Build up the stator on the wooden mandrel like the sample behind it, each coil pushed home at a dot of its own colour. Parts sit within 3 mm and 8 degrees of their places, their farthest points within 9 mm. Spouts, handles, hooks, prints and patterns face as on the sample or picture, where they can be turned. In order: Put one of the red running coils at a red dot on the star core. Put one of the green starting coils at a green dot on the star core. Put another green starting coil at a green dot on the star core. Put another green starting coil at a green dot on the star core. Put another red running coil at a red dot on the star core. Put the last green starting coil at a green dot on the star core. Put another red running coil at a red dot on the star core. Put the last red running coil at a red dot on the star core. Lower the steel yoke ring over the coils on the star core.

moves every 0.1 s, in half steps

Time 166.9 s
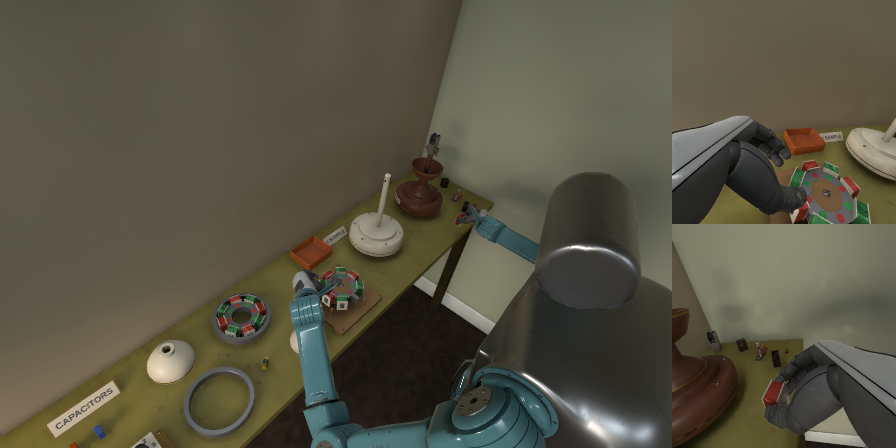C541 R634721520454565560580500561025t515527624i522567625m504568625e685688423 L503706423553565555573497432040t515481624i521426625m504426625e514692311

R461500420500492500500e516514459
R467500431500492500500e511512465
R476500450e507508475
R484500467500496500500
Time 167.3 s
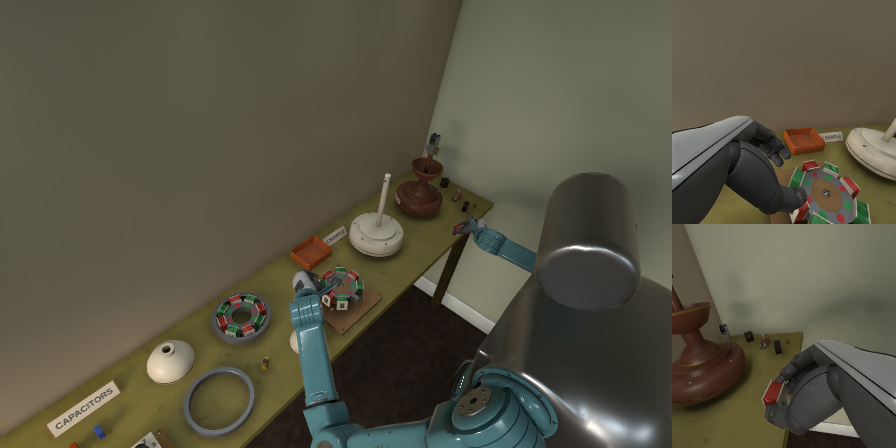C541 R628721507452565559577500564025t515527624i522567625m504568625e687691416 L503706423553565555573497432040t515481624i521426625m504426625e514693311

R490500483
L500500500
hold
hold
B501502500
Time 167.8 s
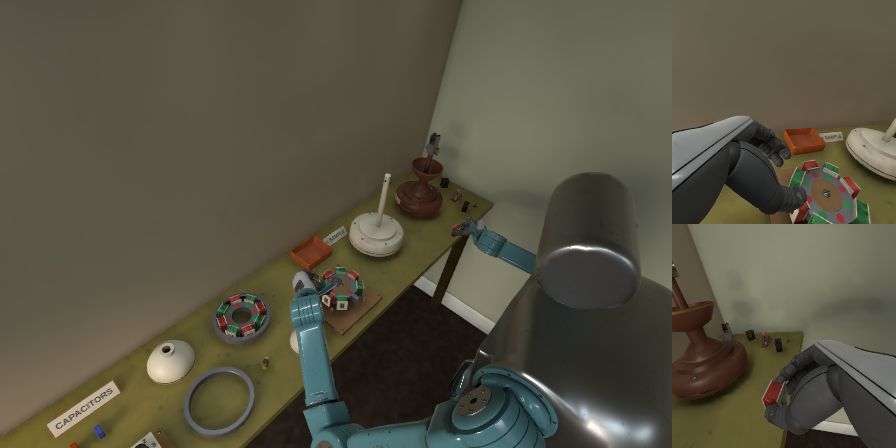C541 R627721505451565558576500565025t515527624i522567625m504568625e687691414 L503706423553565555573497432040t515481624i521426625m504426625e514692311

B502509500
B504519500
Rt503522493 B506530500
B508539500
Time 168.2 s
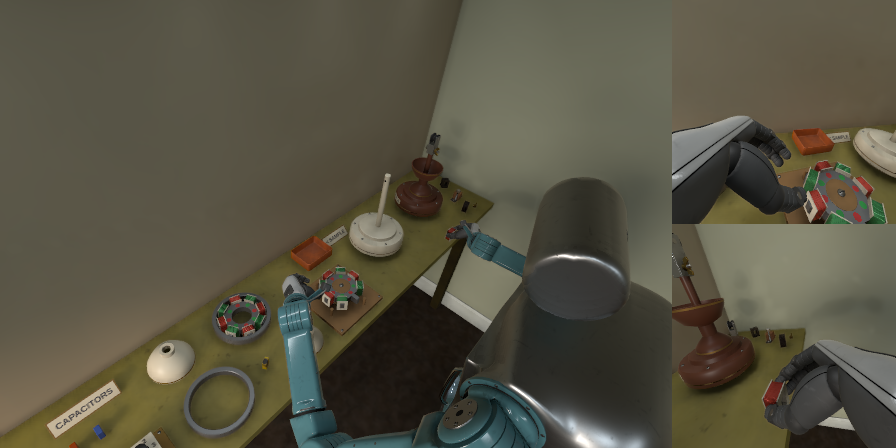C541 R619721499451565558576500565025t515527624i522567625m504568625e681691410 L495706417553565555573497432040t515481624i521426625m504426625e507692307

B509547500
B511554500
B512559500
B513562499
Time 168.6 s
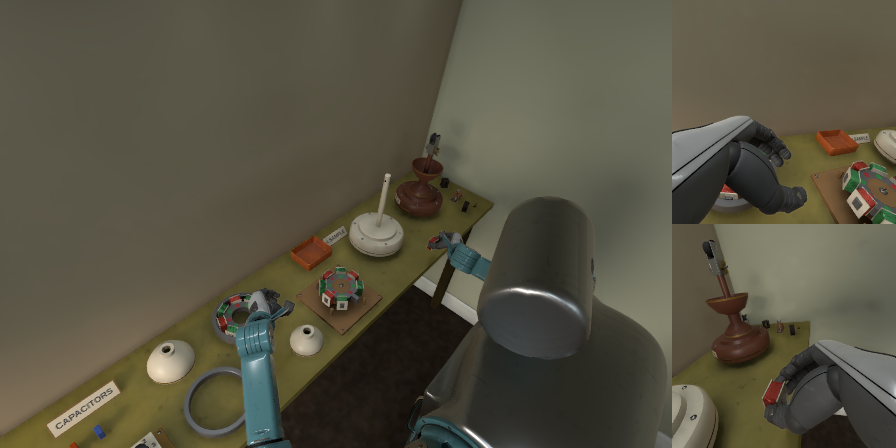C541 R598721485451565558576500565026t515527624i522567625m504568625e661691396 L474706403553565555573497432040t515481624i521426625m504426625e488692293

B513564499
B513564500
B513563500
B512560500
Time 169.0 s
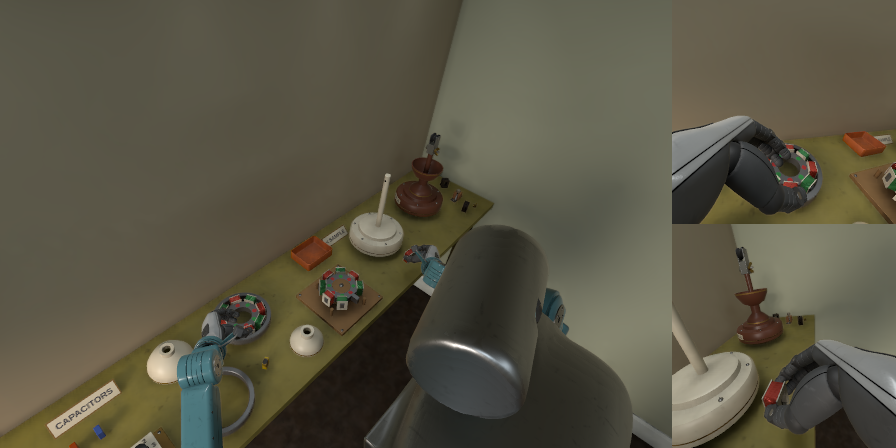C541 R575721468451565558576500564026t515527624i522567625m504568625e638691379 L450706386553565555573497432040t515481624i521426625m504426625e464692277

B511555500
B510549500
B508541500
B507533500
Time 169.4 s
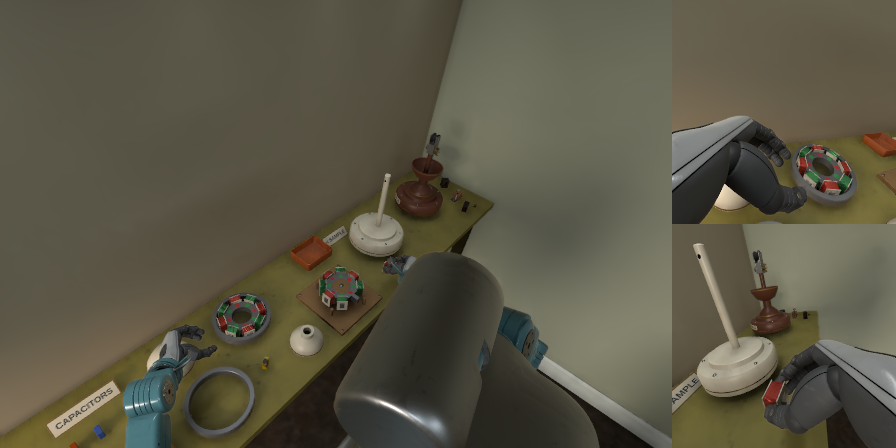C541 R557721456451565558576500564026t515527624i522567625m504568625e619691366 L433706374554564555573497432040t515481624i521426625m504426625e446692263

B505524500
B503514500
hold
hold
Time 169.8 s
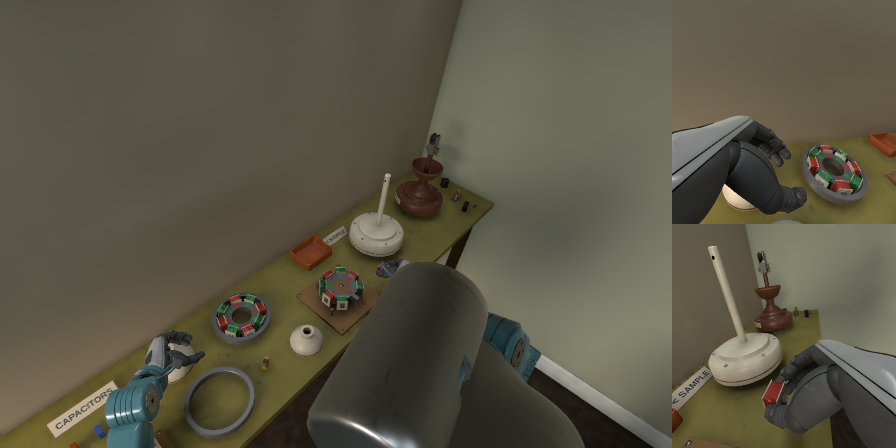C541 R553721453451565558577500564026t515527624i522567625m504568625e613691362 L429706371553565555573497432040t515481624i521426625m504426625e440692259

hold
hold
hold
hold
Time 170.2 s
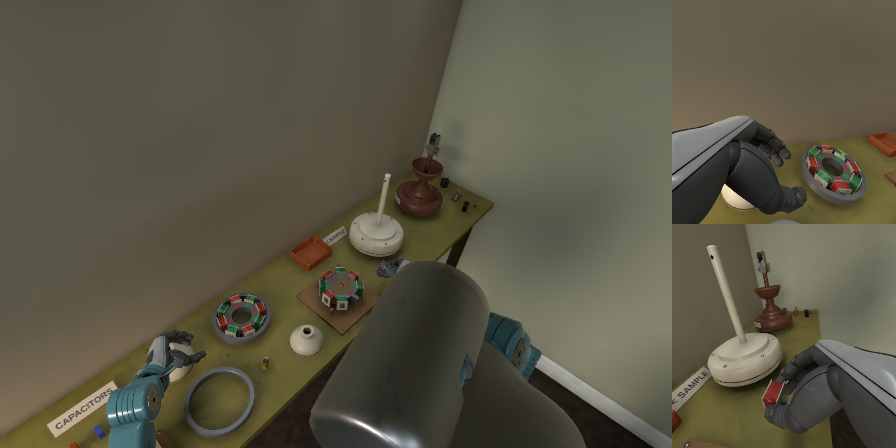C541 R553721453451565558576500564026t515527624i522567625m504568625e613691362 L429706371553565555573497432040t515481624i521426625m504426625e440692259

R504500486
R505500469500498500500
R510500448t504522494m501492498
R512498431501496503500e531492448
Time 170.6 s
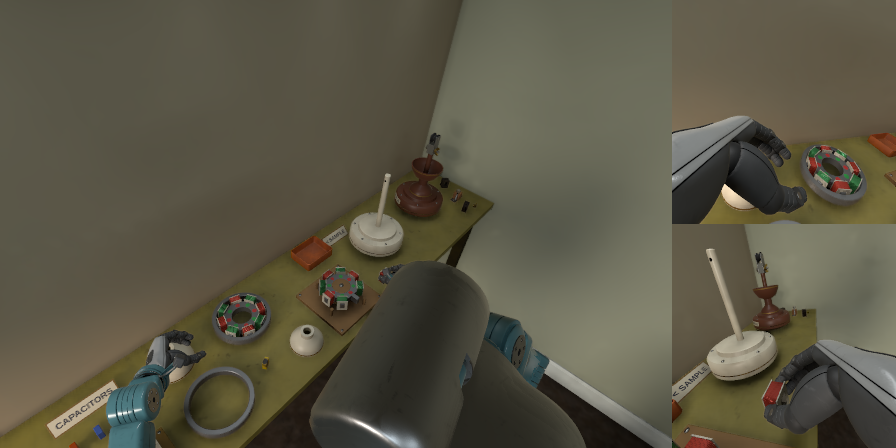C541 R555721445450565558576500565026t516527624i522567625m504567625e616691358 L429706371553565555573497432040t515481624i521426625m504426625e440692259

R507500418501496503500e533492440
R496500413502494501500e524496439
R474500419502494501500e504508450
R454498434501494503500e484518467
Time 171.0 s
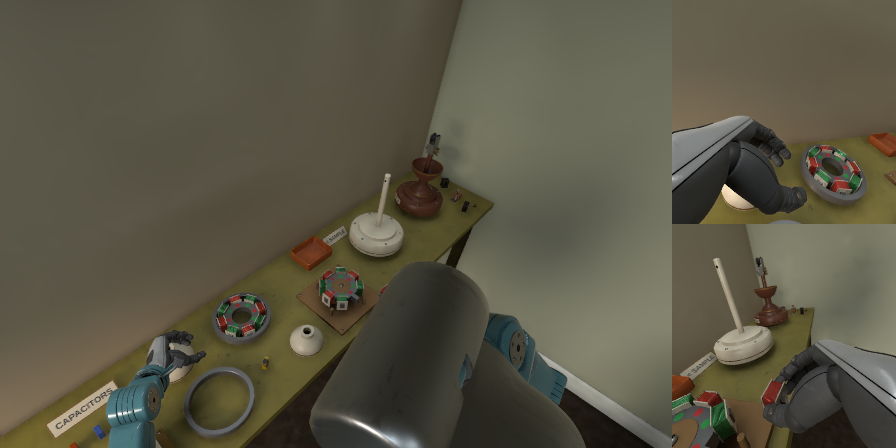C541 R552721428447564556573500568025t517526624i522567625m505567625e621691346 L429706371553565555573497432040t515481624i521426625m504426625e440693259

R439498454e467528486
R435500470500496500500e459532500
R445500481500496500500e463528504
R462500488e473520501
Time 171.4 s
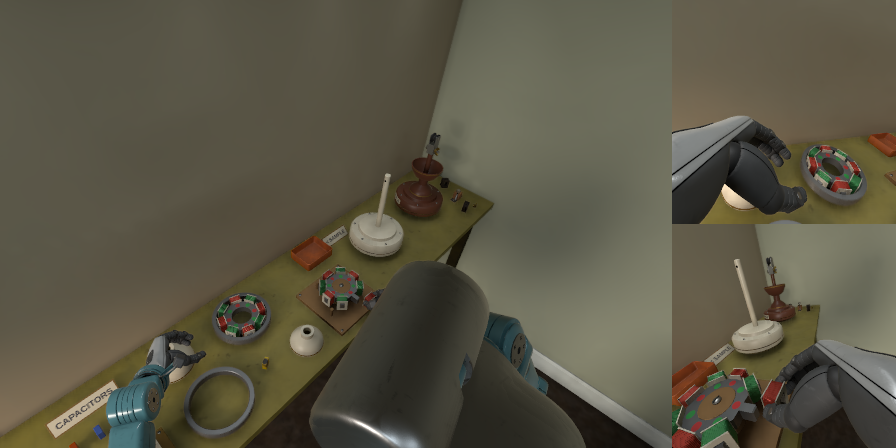C541 R540721421446563555571500570025t517526624i522567625m505567625e613697344 L429706371553565555573497432040t515481624i521426625m504426625e440692259

R481500494e487508501
R494500498e497502501
hold
Rt501522493
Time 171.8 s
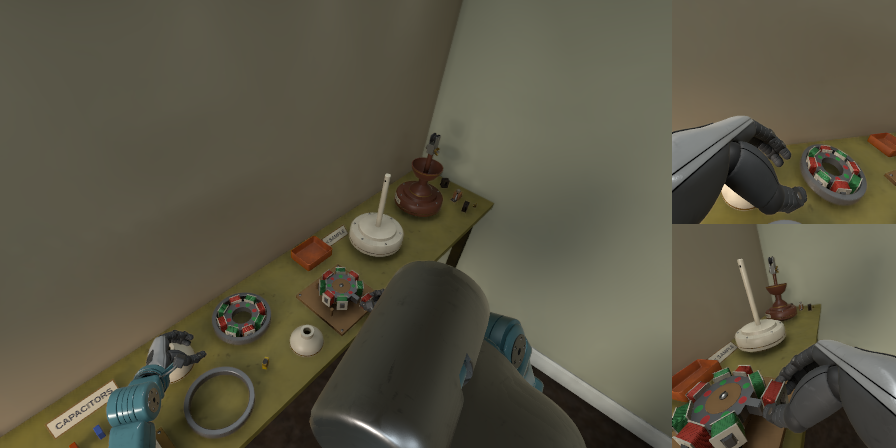C541 R538720421445563555571500570025t517526624i522567625m505567625e611698344 L429706371553565555573497432040t515481624i521426625m504426625e440692259

hold
hold
R499508502500498500500
R496516505501496498500
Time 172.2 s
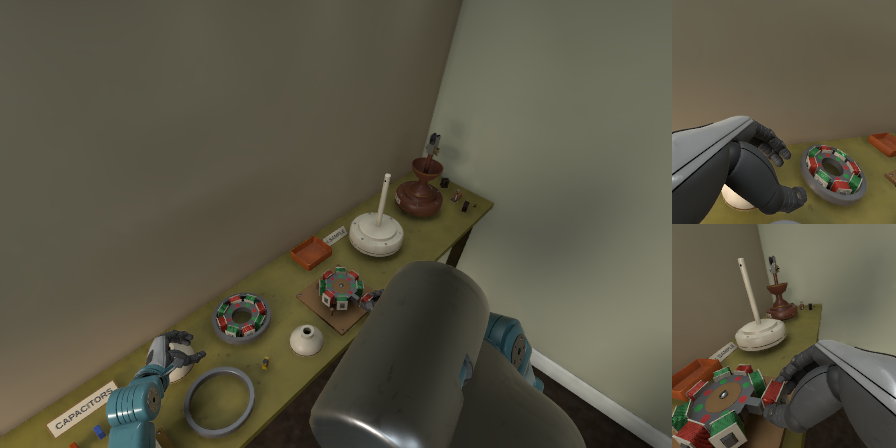C541 R538722421445563555571500571025t516526624i522567625m505567625e611698344 L429706371553565555573497432040t515481624i521426625m504426625e440692259

R492526508502494496500
R491528511502494496500
R490522513
R488512512499498497500
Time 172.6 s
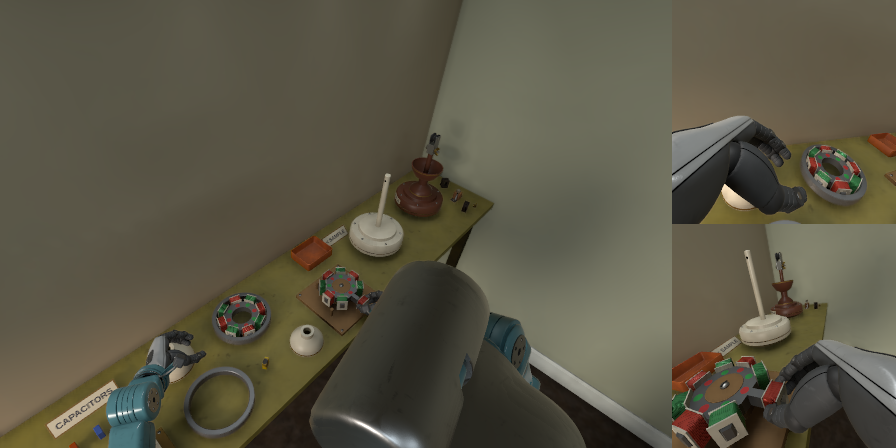C541 R536726423445564553568498573025t516526624i522567625m505567625e610699345 L429706371553565555573497432040t515481624i521426625m504426625e440692259

R486506513
R485502515
R485500515e488504519
R481502518
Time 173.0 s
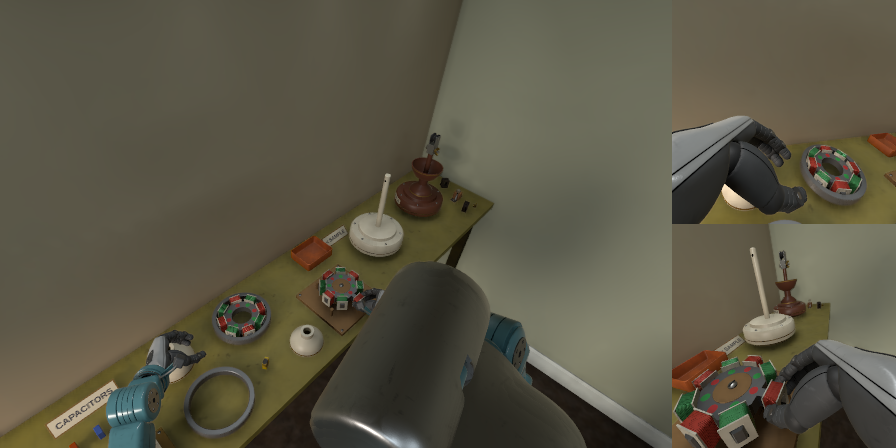C541 R533727426445565553568498573025t516526624i522566625m505567625e607700348 L429706371553565555573497432040t515481624i521426625m504426625e440692259

R480502520
R481502518
R485502515
R487502514
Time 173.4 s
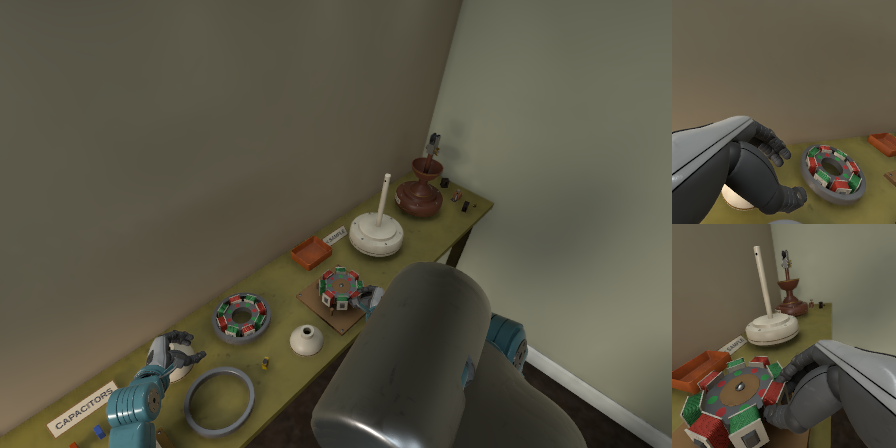C541 R531727428445565553568498573025t515526624i521566625m504566625e604701351 L429706371553565555573497432040t515481624i521426625m504426625e440692259

hold
R488502512502498501500
hold
hold
Rt501512497i500493498m500497499 L497504501501504503500
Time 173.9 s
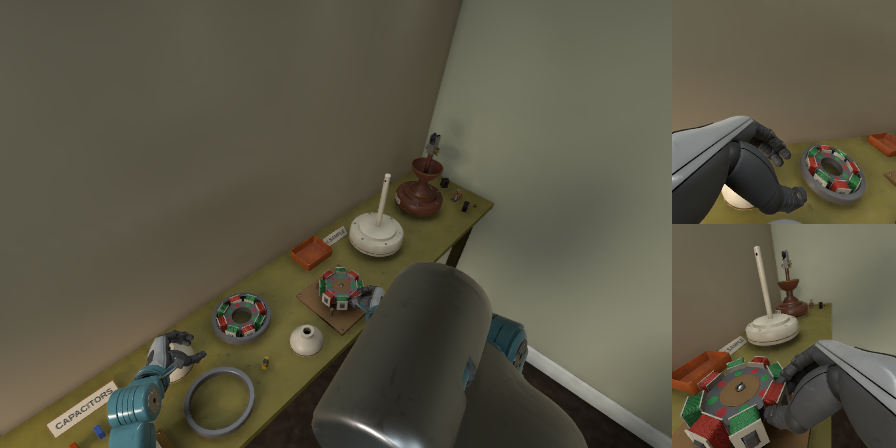C541 R531727428445565553568498573025t515525624i521566625m504566625e603701351 L429706371553565555573498432040t515481624i521426625m504426625e440692259

R489502510t500499500i500499500m500499500 L496506498500508504500
R490502509i500501500m500501500 L496508494501512507500
R493502506t500499500i500502500m500502500 L498508490504518511500
R497500501500500500500t501499500i501503500m500503500 L498510488504524515500
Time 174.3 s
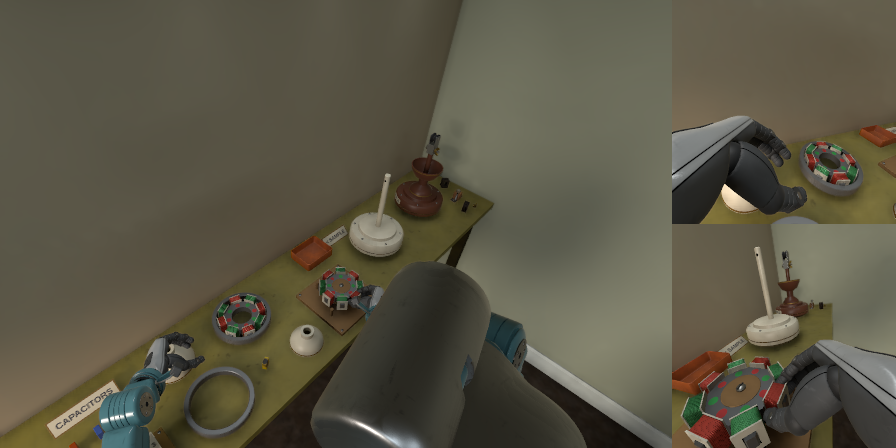C541 R531727429445565553568498573029t514523624i520566624m504568625e603701351 L429707369555567550565504424040t515481624i521426625m504426625e438691258

R502496496t501498500i501504501m500503500 L497512486505528518500
R508488492t501495500i501508501m500506500 L498512484505528518500
R514478487t501495500i501509501 L499510482505528518500
R517470481498498499500t500497500i500508500e528486501 L499510482505530519500
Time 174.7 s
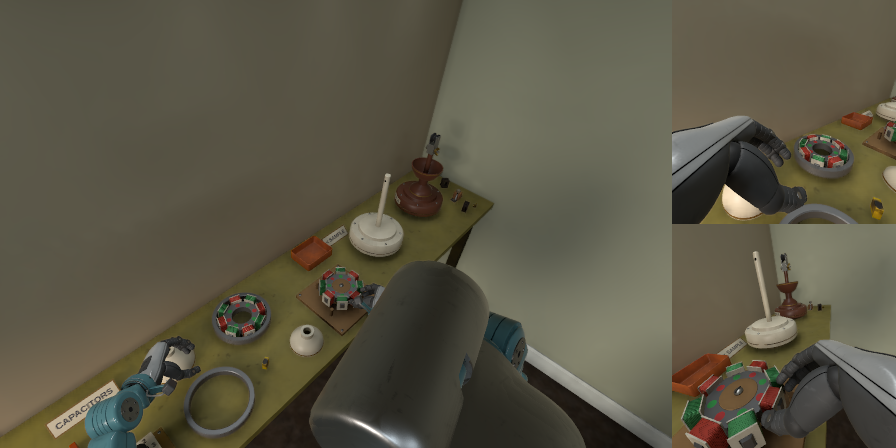C541 R533723427445565553568498573040t515519624i521574625m504573625e605701349 L428710365555573541547514413040t515481624i521426625m504426625e435689256

R512466481499494497500i500502500 L501512483505530519500
R502466486502488496500t500501500i500499500m500501501 L501512483505530518500
R492470488502482494500i500498500 L499510482505528518500
R478480490504476491500 L498510484505526518500
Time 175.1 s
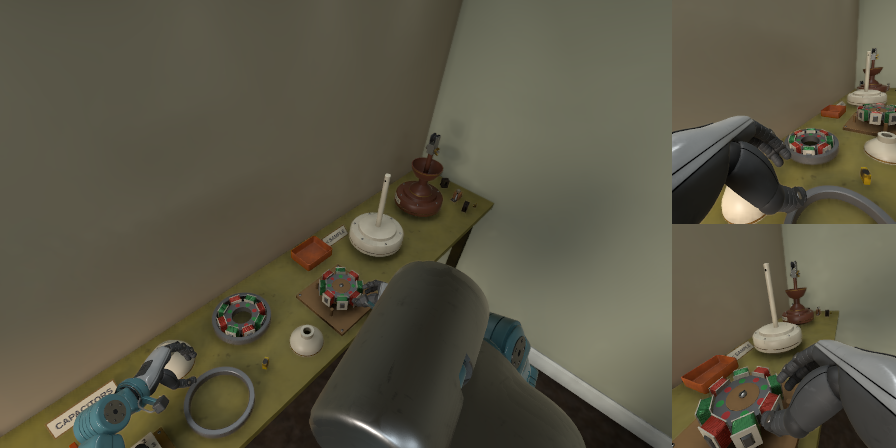C541 R532717423442566548560495580041t515519624i521575625m504575626e611697351 L428712361552579533525523406040t515481624i521426625m504426625e433687256

R468490493502470490500 L499510487504522515500
R462496492502468490500e516476538 L501506492502516510500
R463496490505466489500 L501504494501510507500
R464498487505464489500 L501502498501506503500
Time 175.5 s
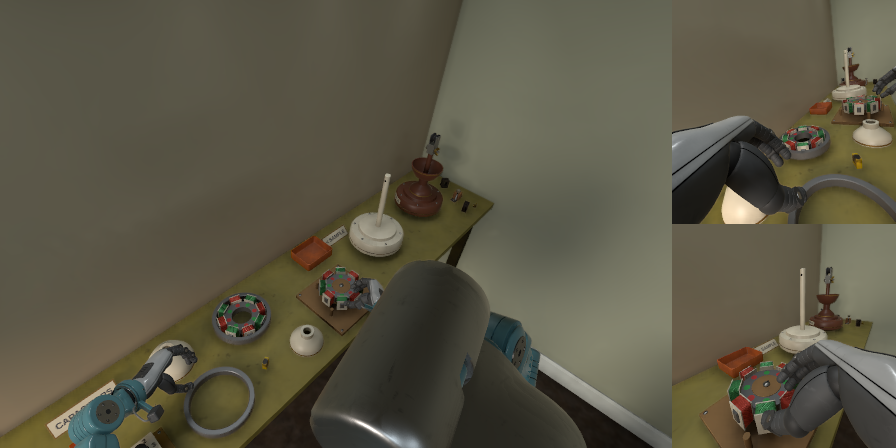C541 R524716421438570536539488591040t515519624i521575625m504575626e613693358 L428714359550582529513526404040t515481624i521426625m504426625e433686256

R465498485503464488500
R464498482503466488500
R465498480503466488500
R466498479503464488500
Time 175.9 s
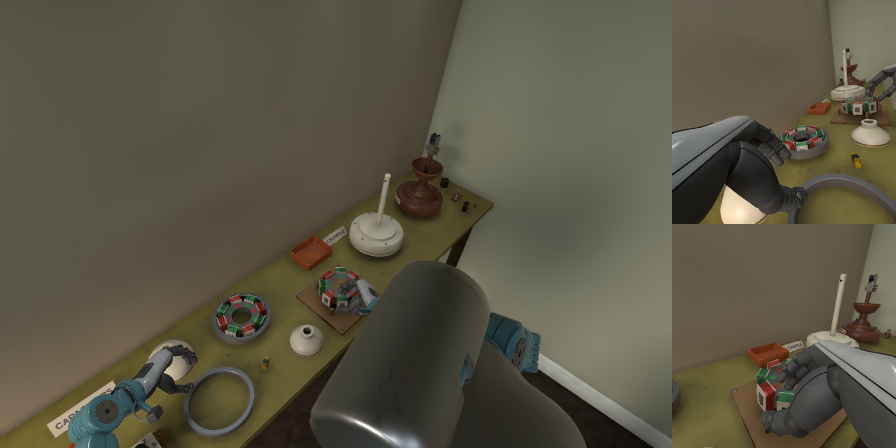C541 R517715416437575521513484598040t515519624i521575625m504575626e615688366 L429714359550581529512526404040t515481624i521426625m504426625e433686257

R466498477503464488500e506468546
R466498477504466491500e502468545
R469496476504466491500e500470541
R471496472503464488500
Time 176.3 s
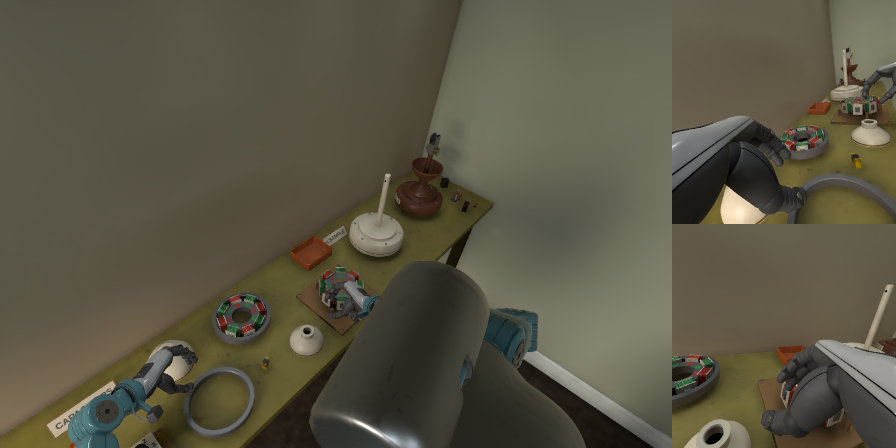C541 R510715410440579507487481597040t515519624i521575625m504575626e615682375 L429714359550581529513526404040t515481624i521426625m504426625e433686257

R470498469503464488500
R470498468503466488500
R471498466503466488500
R471500466503464488500
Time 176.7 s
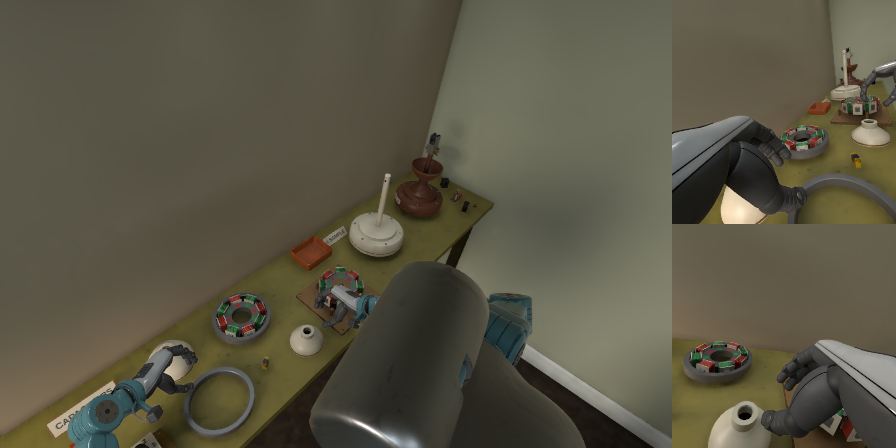C541 R504715403447585495461481590040t515519624i521575625m504575626e613677382 L429714359550581529513526404040t515481624i521426625m504426625e433687256

R472502468503464488500
R473506471502466490500
R473508473502466490500
R469512476503466488500
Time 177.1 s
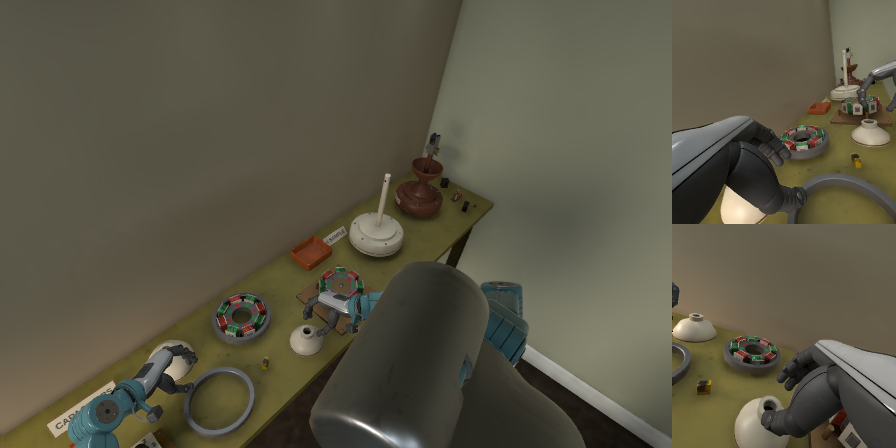C541 R498717396457589485438483576040t515519624i521575625m504575626e609674388 L429714359550581529513526404040t515481624i521426625m504426625e433687256

R468516478503466488500
R471516481504468491500
R476514485503474493500
R482510490502482494500
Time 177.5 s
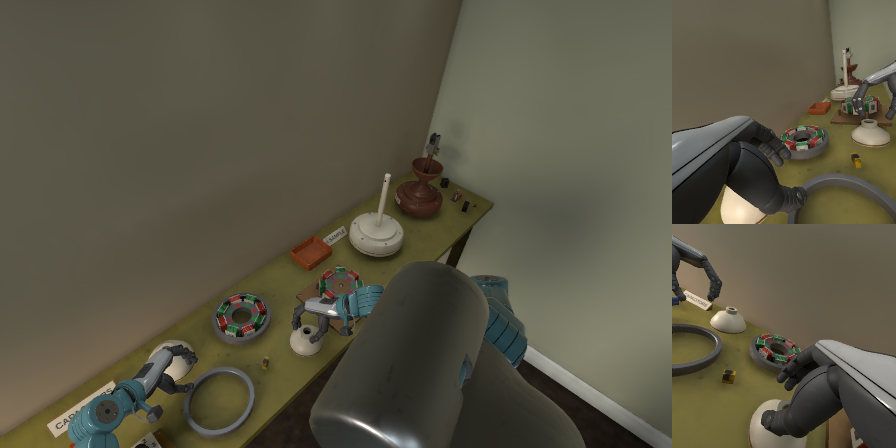C541 R493720392467592479422486561040t515519624i521575625m504575626e602674392 L429714359550581529513526404040t515481624i521426625m504426625e433687256

R490506493500488496500
R495502496
R498502499500498500500
hold
